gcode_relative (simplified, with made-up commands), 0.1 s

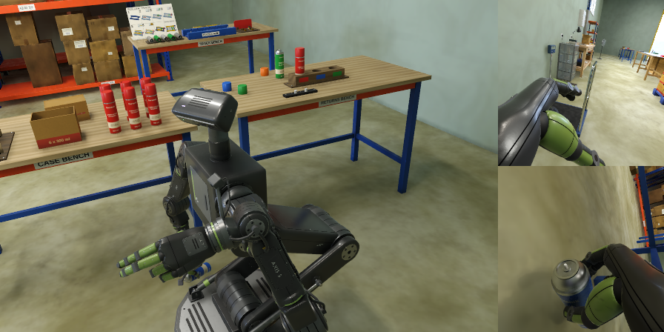R 64 -454 108, -39 -22 -89, 49 -87 0, 45, tips 15 13 124, 25 72 126, 6 73 124, -10 42 56, -22 42 51. L 335 395 947, 60 -56 -57, -80 -49 -36, 96, tips 15 12 123, 23 -106 124, 6 -106 125, -10 -40 66, -21 -39 59. Base. Camera 396 1064 1472, -36 -81 -46, -90 43 -6

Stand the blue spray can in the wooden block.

T1 G91 G1 X0.2 Y-0.2 Z11.3 A0.0 B0.0 C0.0 S30.1
T2 G91 G1 X0.0 Y0.1 Z11.5
